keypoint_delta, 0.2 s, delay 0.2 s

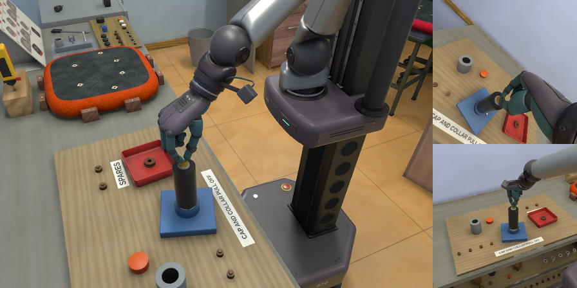R -70 493 539, -2 100 -1, -86 -3 -51, 0, tips 15 39 123, 16 56 124, 7 43 72, -10 40 63, -21 39 57. Camera 1478, 0 65 76, 100 0 0

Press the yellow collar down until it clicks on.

R502516501t501503499i501495499m500500499r500501500l500500500
